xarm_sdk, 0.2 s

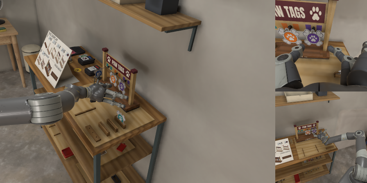R 804 -270 166, 87 -40 -28, -42 -91 0, 76, tips 0 -67 176, 30 126 155, 0 32 178, -30 124 158. Base. Camera -145 -842 937, 75 34 -57, 47 -88 10
arm.set_servo_cartesian([804.0, -269.8, 165.8, 179.0, -73.9, -23.7])
arm.set_gripper_position(423)
arm.move_thumb(0.0, -66.7, 175.9)
arm.move_index(30.3, 126.1, 155.3)
arm.move_middle(0.0, 32.3, 178.2)
arm.move_ring(-30.3, 123.5, 158.1)
base.move(0.0, 0.0, 0.0)

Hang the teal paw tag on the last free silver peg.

arm.set_servo_cartesian([760.8, -288.6, 166.1, 179.6, -72.7, -24.8])
arm.move_thumb(0.0, -66.4, 175.6)
arm.move_index(30.3, 126.3, 155.8)
arm.move_middle(0.0, 32.7, 178.3)
arm.move_ring(-30.3, 125.8, 155.7)
base.move(-0.1, 0.0, 0.0)
